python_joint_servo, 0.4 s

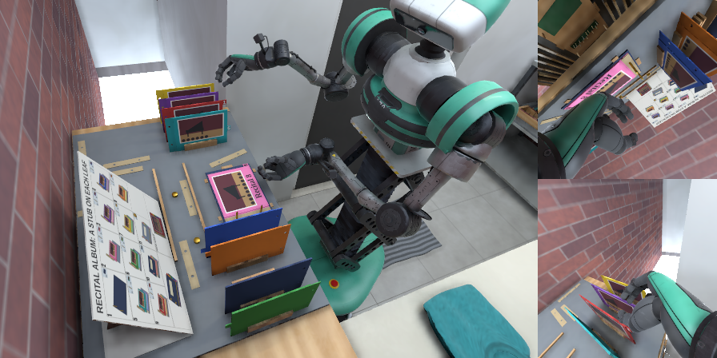R joints -10 25 21 138 4 -77 92, 445 -401 228, 73 18 -66, 25 -97 2, 19, tips 15 30 124, 24 64 125, 6 64 125, -10 40 66, -21 39 60. L joints 31 14 -87 102 -55 -86 -90, 419 -52 145, 86 -1 51, -51 0 86, 26, tips 15 -27 124, 24 -67 126, 6 -68 125, -10 -40 66, -21 -39 59. Torso joints 322. Base. Camera 763 568 868, -34 -58 -74, -91 39 11
right.servo_j([-0.183, 0.444, 0.367, 2.415, 0.062, -1.350, 1.600])
right.gripper.move(0.019)
right.move_thumb(0.015, 0.030, 0.124)
right.move_index(0.024, 0.064, 0.125)
right.move_middle(0.006, 0.064, 0.125)
right.move_ring(-0.010, 0.040, 0.066)
right.move_little(-0.021, 0.039, 0.060)
left.servo_j([0.546, 0.239, -1.521, 1.777, -0.953, -1.505, -1.579])
left.gripper.move(0.026)
left.move_thumb(0.015, -0.027, 0.124)
left.move_index(0.024, -0.067, 0.126)
left.move_middle(0.006, -0.068, 0.125)
left.move_ring(-0.010, -0.040, 0.066)
left.move_little(-0.021, -0.039, 0.059)
torso.move(0.322)
base.move(0.000, 0.000, 0.000)

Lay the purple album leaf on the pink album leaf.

right.servo_j([-0.428, 0.213, 0.312, 2.316, -0.427, -0.915, 2.069])
right.gripper.move(0.020)
left.servo_j([0.552, 0.214, -1.524, 1.738, -0.946, -1.499, -1.567])
left.move_thumb(0.015, -0.026, 0.124)
left.move_ring(-0.010, -0.040, 0.065)
torso.move(0.323)
